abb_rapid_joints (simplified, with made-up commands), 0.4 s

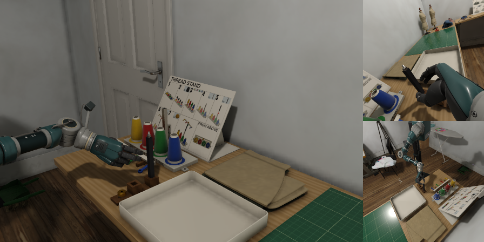R joints -39 26 23 116 -29 -59 150, 312 -540 918, 77 -33 -55, -39 -92 1, 32, tips 16 24 124, 24 70 125, 6 71 125, -10 40 66, -21 39 60. Torso joints 806. Base. Camera -473 -1095 1384, 84 41 -35, 43 -90 -2
MoveAbsJ [-39.3,26.4,22.8,115.8,-29.5,-59.1,149.6], v10, fine, tool0;
g_MoveTo 31.9;
Set_thumb [15.5,23.6,124.4];
Set_index [23.8,70.4,125.4];
Set_middle [6.3,70.6,125.2];
Set_ring [-9.9,40.2,65.7];
Set_little [-21.5,38.7,59.6];
Set_torso [806.3];
Set_base [0.0,0.0,0.0];

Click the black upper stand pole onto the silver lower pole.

MoveAbsJ [-40.5,24.6,26.3,112.7,-29.4,-53.4,149.3], v80, fine, tool0;
Set_thumb [15.4,23.7,124.5];
Set_index [23.8,70.7,125.5];
Set_middle [6.5,71.1,125.3];
Set_ring [-9.9,40.5,65.4];
Set_little [-21.3,39.2,59.4];
